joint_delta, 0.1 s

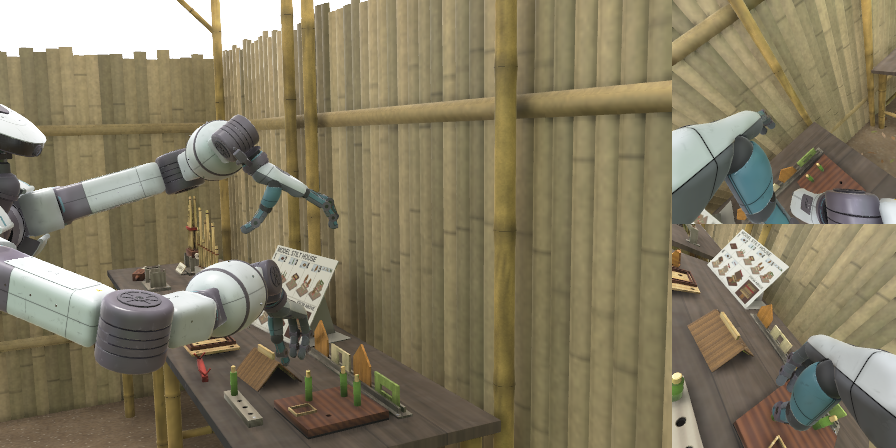R joints 99 42 -82 104 61 -51 22, 758 -24 138, 7 4 -100, 70 71 8, 27, tips 22 35 153, 34 82 155, 9 82 155. L joints 129 22 -82 97 68 -91 74, 759 -77 443, 0 0 -100, -100 0 0, 119, tips 21 44 130, 30 -159 130, 6 -161 132. Torso joints 448. Base. Camera 535 -1655 672, 20 97 -13, 98 -21 -3

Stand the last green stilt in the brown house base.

R498496497566457459575499t500499500i500500500m500499500 L499500499500499501500500t499500500i500500500m500500500 B500500500
